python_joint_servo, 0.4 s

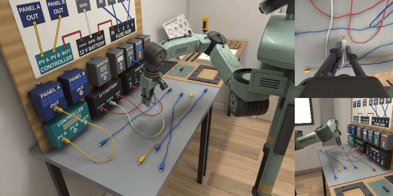R joints 57 108 -70 125 102 -94 85, 633 50 118, 23 -6 -97, -23 -97 1, 12. Torso joints 590. Base. Camera 174 795 648, 45 -73 -51, -87 -49 -6
arm.servo_j([0.994, 1.877, -1.223, 2.185, 1.781, -1.647, 1.476])
arm.gripper.move(0.012)
torso.move(0.590)
base.move(0.000, 0.000, 0.000)

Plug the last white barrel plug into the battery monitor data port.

arm.servo_j([0.845, 1.943, -1.206, 1.802, 1.798, -1.707, 1.117])
arm.gripper.move(0.000)
